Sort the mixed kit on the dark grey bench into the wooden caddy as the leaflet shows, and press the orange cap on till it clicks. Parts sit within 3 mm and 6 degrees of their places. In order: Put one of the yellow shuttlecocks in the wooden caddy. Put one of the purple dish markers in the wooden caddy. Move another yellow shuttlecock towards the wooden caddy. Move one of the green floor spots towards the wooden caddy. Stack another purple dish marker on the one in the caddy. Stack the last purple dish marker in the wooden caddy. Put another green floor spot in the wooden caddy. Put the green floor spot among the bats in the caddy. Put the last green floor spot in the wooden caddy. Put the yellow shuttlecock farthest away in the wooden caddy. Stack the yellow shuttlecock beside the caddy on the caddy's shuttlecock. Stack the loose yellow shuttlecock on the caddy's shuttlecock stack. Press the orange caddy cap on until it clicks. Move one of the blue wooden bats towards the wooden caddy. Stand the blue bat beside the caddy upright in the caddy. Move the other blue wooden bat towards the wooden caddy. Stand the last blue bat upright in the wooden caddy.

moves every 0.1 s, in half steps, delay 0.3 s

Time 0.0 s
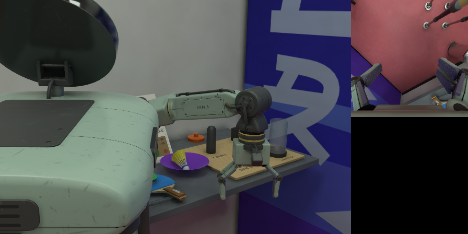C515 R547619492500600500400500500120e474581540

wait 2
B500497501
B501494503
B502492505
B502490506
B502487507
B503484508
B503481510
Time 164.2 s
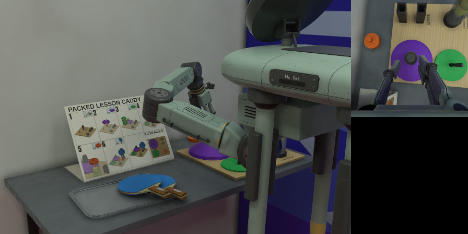C515 R529622682525594524563503422044e490579584

R436518514481502521500
R465512506490500515500
hold
hold
hold
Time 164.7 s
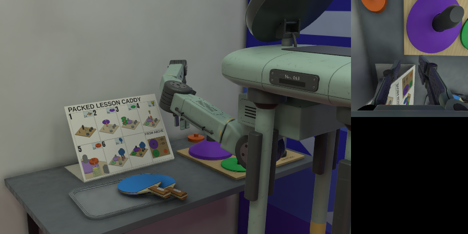C515 R506627687503600502560499420044e501578596

R500502500500500500500
hold
B501498500
B503493500
B506486500
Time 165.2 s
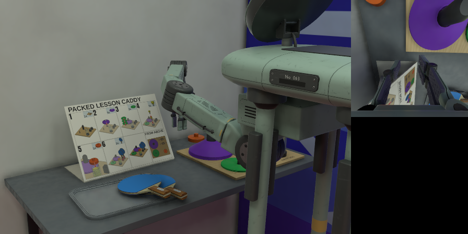C515 R504628687500600500560500420044e502578597

R501502503 B510479499
B513472499
B515467499
B517463499
B518461499
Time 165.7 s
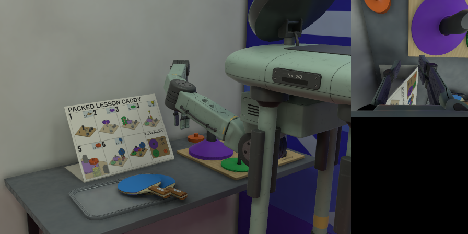C515 R508628694500600500560500420044e505578602

B519460499
B518461499
B517462499
B515466499
B513472499
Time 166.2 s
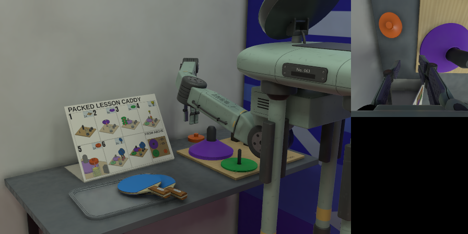C515 R519628714500600500560500420044e516578622

B511477499
B508484500
B504491500
hold
hold
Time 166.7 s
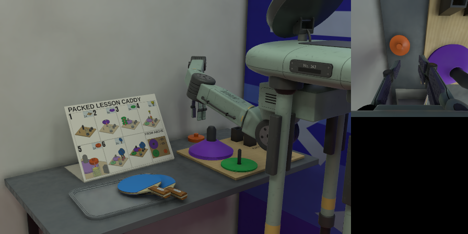C515 R529628730500600500560500420044e526578640

hold
hold
hold
hold
hold
hold
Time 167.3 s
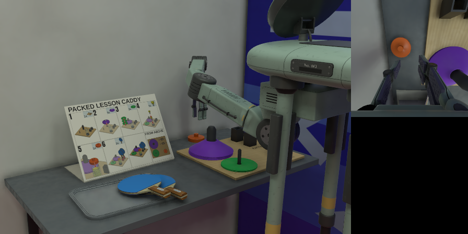C515 R529628730500600500560500420044e526578641

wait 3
R498522511
R496544521
R495562530
R494566532500502500500
R495566530
R494562527
R495550518
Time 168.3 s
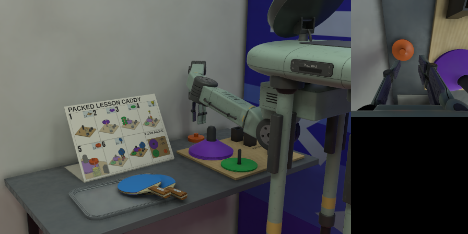C515 R528638735500600500560500420044e530585646

R497538508
R501530503
R501526503
R500516500
hold
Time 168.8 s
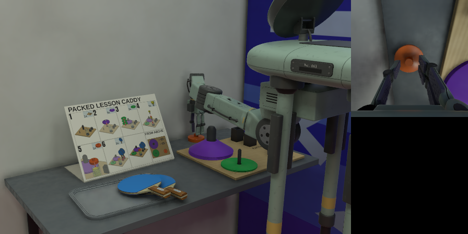C515 R527651740500600499559499419044e534591650

hold
R500500500500500500465
hold
hold
hold
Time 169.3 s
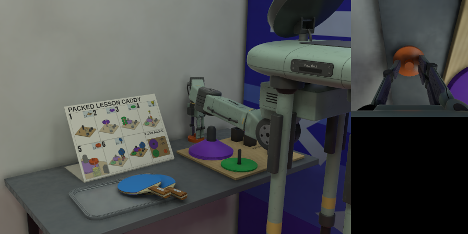C515 R527654740500600500559500419044e533593650

hold
hold
hold
hold
hold
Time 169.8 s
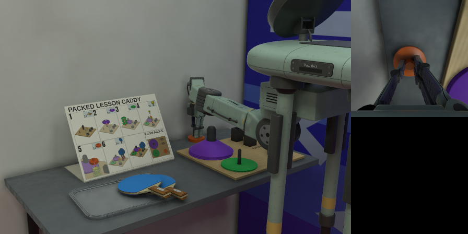C515 R527654740500600500559500419021e533593650

hold
R500476500
R500450500
R505430496500504500500
R513422491500508500500
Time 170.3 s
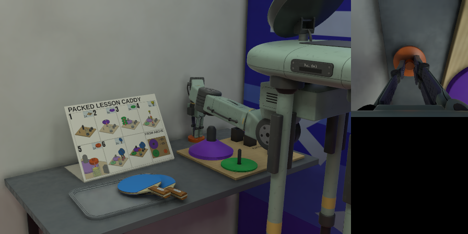C515 R527654740500600500559500419020e533593650

R527410479500514500500
R543398470500522500500
R550390463500526500500
R551392461498528499500
R552392462498528499500
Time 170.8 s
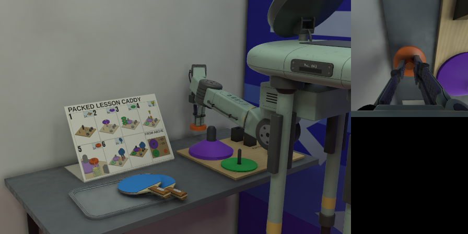C515 R530636738500600500554500416020e533584648

R556396460498530499500
R567408450498536499500
R581426440498542499500
R592454433498548499500
R600478429498552499500
